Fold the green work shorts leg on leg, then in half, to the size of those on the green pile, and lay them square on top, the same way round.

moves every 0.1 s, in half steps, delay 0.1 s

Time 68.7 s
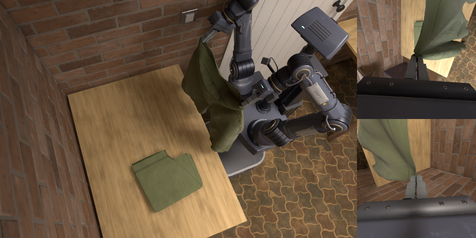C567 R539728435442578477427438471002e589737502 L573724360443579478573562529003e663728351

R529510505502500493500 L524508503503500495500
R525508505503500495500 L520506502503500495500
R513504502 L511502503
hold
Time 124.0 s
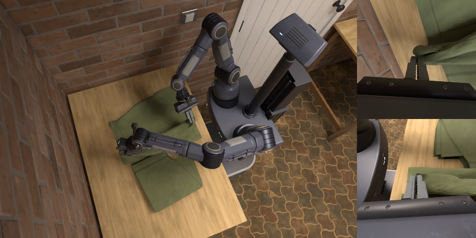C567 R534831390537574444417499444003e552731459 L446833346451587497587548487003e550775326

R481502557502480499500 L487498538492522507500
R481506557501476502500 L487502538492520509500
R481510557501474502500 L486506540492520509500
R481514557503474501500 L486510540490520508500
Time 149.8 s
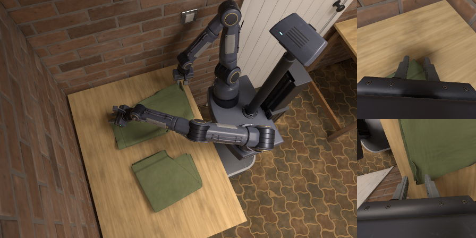C567 R524846454500600500402500481039e573729477 L426847396430570514519500598036e538789359

R474458490500506500503 L542448480500494475504
R467460488500506500500 L550450473500494475500
R462464487500506500500 L554452472499496477503
R465472488500506500500 L552462472498496482500
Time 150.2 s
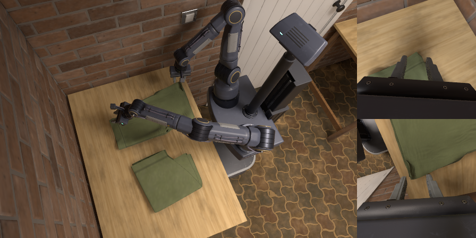C567 R516836451500600500401500486042e573729477 L436835391445583511515497599043e541779355

R470480491 L545468477499496485500e511470475
R484488495500502500500 L527482485501498491500
R495494497500502500503 L511492494501500496500
hold
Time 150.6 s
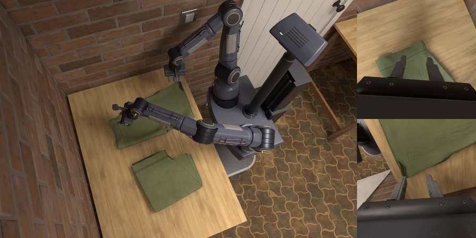C567 R512833450501600500401501489042e570729475 L442831388451586510513495599043e543775352

hold
hold
hold
hold
R499498496500506500500 L515498493499498498500
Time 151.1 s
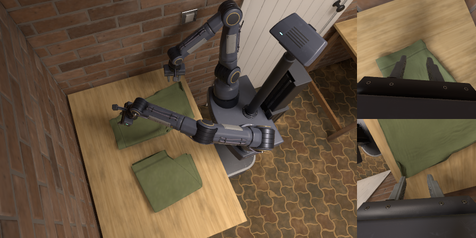C567 R512833450500600500401500489045e570729475 L442831388451587510513495599043e543775352

R492498494500512500500 L527496487500496494503
R489498493498514501500 L536494480501494491500
R487500494498518501503 L541496478503492491504
R485498492497520499500 L546496481503490489500
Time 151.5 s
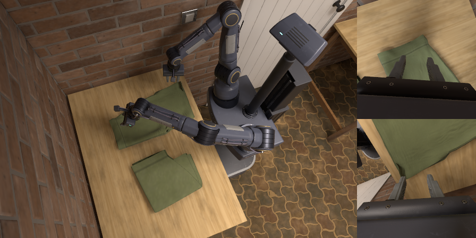C567 R509833449500600499400500498045e568729473 L448830385455589509509494599047e546770347

R483498493499522498504 L548494480502490487500
R480498492499524498500 L550496479502490487500
R480498490497526499503 L554496478502490487503
R478498490497526499500e479500475 L555496482503490484500
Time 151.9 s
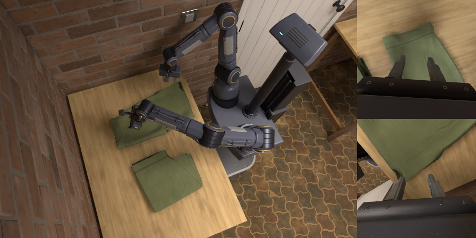C567 R505833447502600498401502515050e564729470 L458830381463592508501492600050e551763342

R477498488498528501500 L558496483503490484500
R475498487498528501500 L558498483503488484500
R475500487497530499504 L558498485503488484503
R473500488497530499500 L558500490503488482500
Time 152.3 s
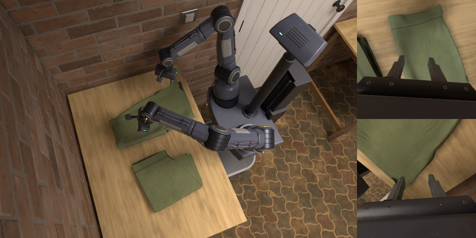C567 R499833445502600496407503536054e559729465 L470829378473596507491490599053e555758338

R475498487497530499500 L556500490503488482500e513490481
R475498487497530499500 L556500492503488484500
R474500485499532496500 L553500493504488486500
R475504487499536496500 L550506498503490489500
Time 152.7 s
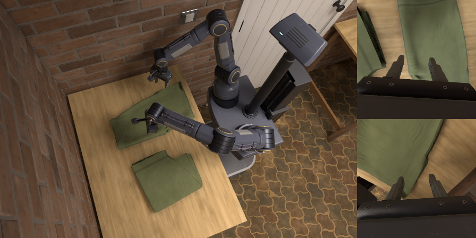C567 R493833442502600494417505556054e554730460 L482830376484598508481489598053e559755334

R475508487499536496500 L548512499503490491500
R475510487499534496500 L545516502502490493500
R477512487499534496500 L543520503502490493500
R477514487497532499500 L540522506502492493500
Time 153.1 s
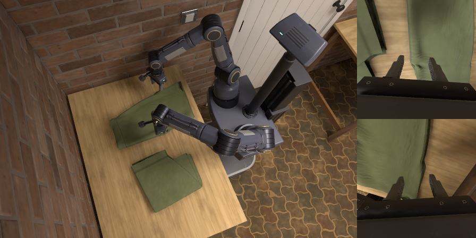C567 R487836439504600492436509576054e547732454 L491833377489599509473489596053e562752333

R479514488497530499500 L535522505502492493500
R480514490499528496500 L533522506503494495500
R482514491499524496500 L530520507503494495500
R486512490499520498500 L525518506503494495500
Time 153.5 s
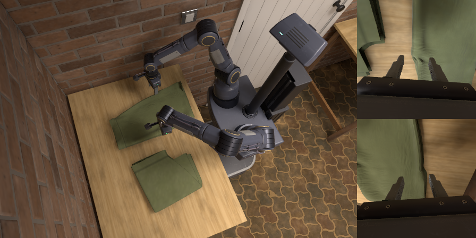C567 R482839437505599490454511588054e542735450 L499838378493599510467488594053e564751332

R489508491500516500500 L521514506501496497500
R494504494500510500500 L514508504501498497500
hold
hold
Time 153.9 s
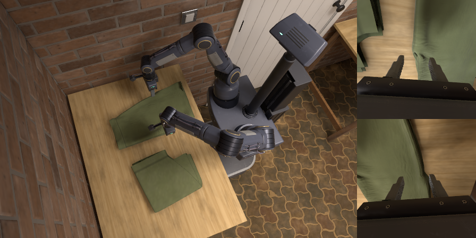C567 R480841435505599489464512592054e540736448 L502841380496599511464488592053e564751332

hold
R504510501 L503512501
R507524502500500500495 L501526504500500500494
R507536502 L500536506
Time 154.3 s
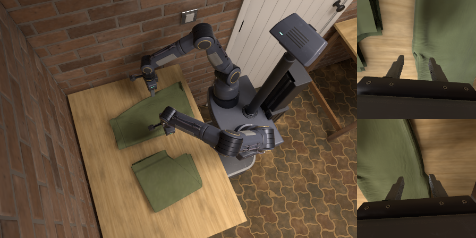C567 R480843435505599489463512592054e539737448 L502843380496599511464488593053e562752332

R507540502498500501492 L501542508500500500490
R507542502 L501544508e478524503
R507544502500500500494 L501544508501500502492e478524503
R506536500 L500538506e483520506
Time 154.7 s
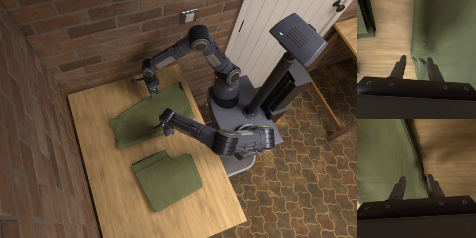C567 R481852436505599488463512592044e534740447 L501852382496599511464488593040e558757333

R506528500 L501530504e485516507
R504516501 L503516501e490510503
Le494504502
hold
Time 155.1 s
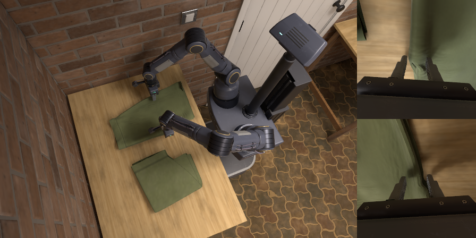C567 R482858436505599489463512592044e532742447 L501858382495599511464488593040e556759334

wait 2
R502500499 L503500501
R504502499 L503502501
R504504499 L502504499
R502504499 L502504499
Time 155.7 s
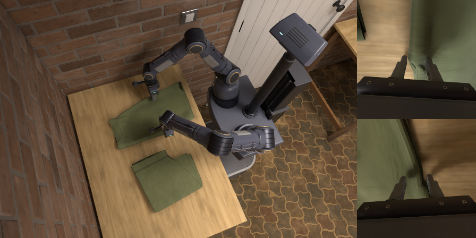C567 R482858436505599489463512592044e532742446 L501858383495599511464488593040e556759334

R502504499499500503500 L502504499
R502502499 L502502499
R502502499 L502502499
R502504499 L502504499500498500500
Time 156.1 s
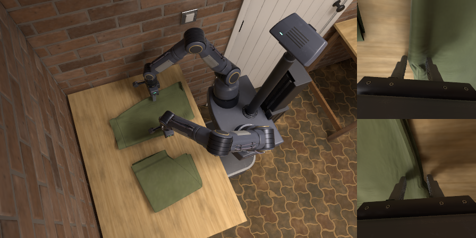C567 R482859436504599488463512592044e532742447 L501859383495599511464488593040e556759334

R502504499 L502504499
R502502499 L502502499
R502502499 L502504499
R502504499500502500500 L502504499
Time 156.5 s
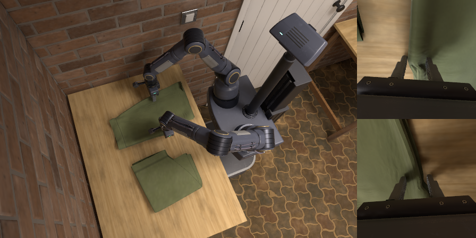C567 R482860436504599488463512592044e531743447 L501861383495599511463488592040e555760335

R502504499 L502504499
R502502499 L502504499
R502502499 L504504501
R502504499 L504504501
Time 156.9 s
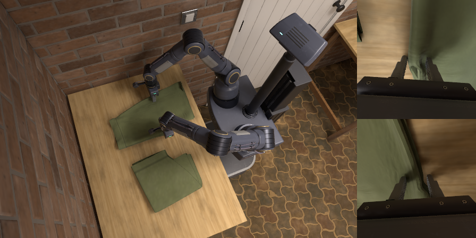C567 R482861436504599488464512593044e530743446 L501861383495599511463488592040e555760335

R502498499 L502498499
hold
hold
hold
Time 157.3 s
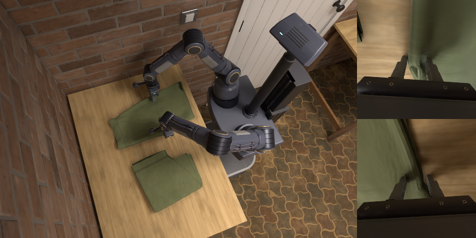C567 R482861436504599488464512593044e531743446 L501861383495599511463488592040e555760335

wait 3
R502500499 L504502501
R502502499
L502504499
R502502499500500500496 L502504499499500498496
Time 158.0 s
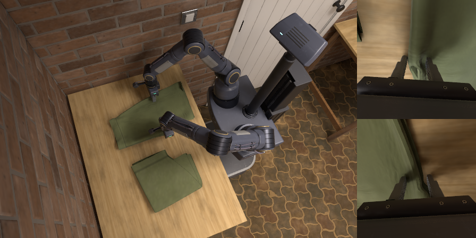C567 R482861436504599488464512593044e530743446 L501861383495599511463488592040e555760335

R503502497 L503504501500500500500
R503502497497500499492 L501504502503500501492
R504502494495498497500 L501504504504500501490
R506502492495498497490 L500502506
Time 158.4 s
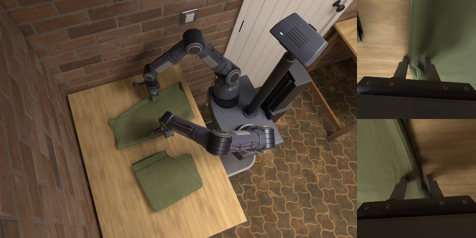C567 R482861436505599487464513592037e530743447 L501861383495599512463487592031e555760335

R504502492495500497500 L500502506503502501497
R504502494493500498494 L500502506505502503494
R506502492
R506502492496500499496 L501502504503500501497
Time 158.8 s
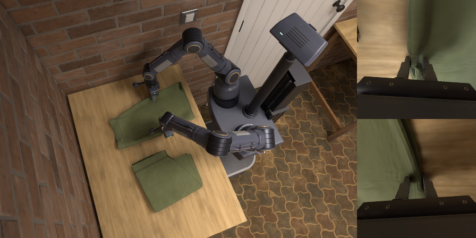C567 R482861435506599484464517592028e530743448 L501861384495599514464485592025e555760334

R505502490495500497500 L501502504504500501500
R504500492495500497495 L501502504504500501496
R506502492495500497500 L499502504
R504500494496500499496 L499502504503500501496
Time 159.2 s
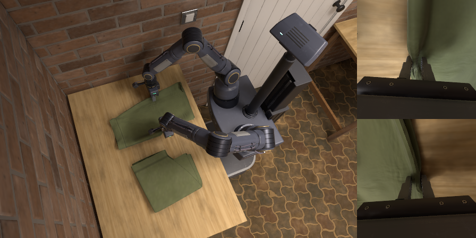C567 R483861434507598482464519591020e529744449 L500861384494599516464483592019e555761333

R506502492495500497500 L500502506505500503500
R504500492495500497495 L501502504505500503495
R504502492495500497500 L501502504
R503500495496500499493 L501502504503500501494
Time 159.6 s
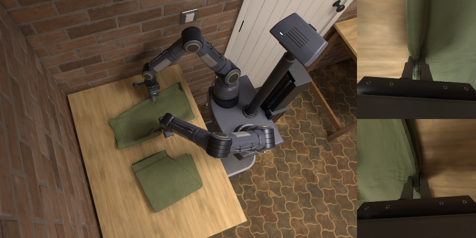C567 R483861433509597478464523591007e529744450 L500861385493598518464480591008e555761333

R503502497496500501493 L501502504503500501494
R504502499498500501500 L502502499
R502500499
hold
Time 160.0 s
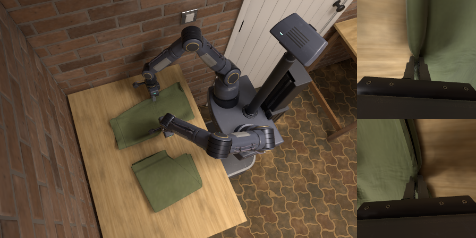C567 R483861432509597477464525590005e529744451 L500861385492598519464479591007e555761332

R502502499500500500490
L502502499
hold
hold
hold
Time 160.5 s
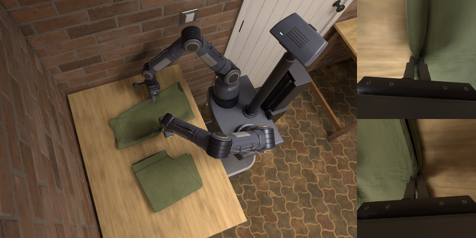C567 R483861432509597477464525590004e529744451 L500861385492598519464479591007e555761332

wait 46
R501492502 L502494499
R501484502503500501500 L502486499
R502478499 L502478499
R504472499 L500470500
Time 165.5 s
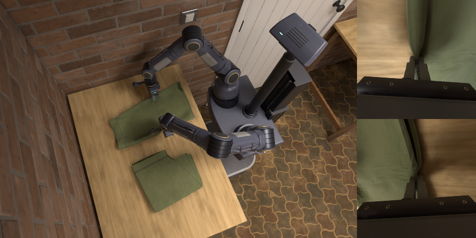C567 R483859432509597478464524590003e530743451 L500859385493598519464480591006e556760332

R503466501 L501466502
R503464501 L503464501
R502464499 L502464499
R502464499 L501466497
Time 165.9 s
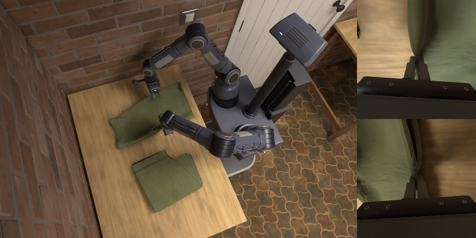C567 R483851432509597478464524590003e535740452 L500851385493598519464480591006e559757332

R502466499 L502468499
R502470499 L502468499
R502474499 L502474499
R502480499 L504480499
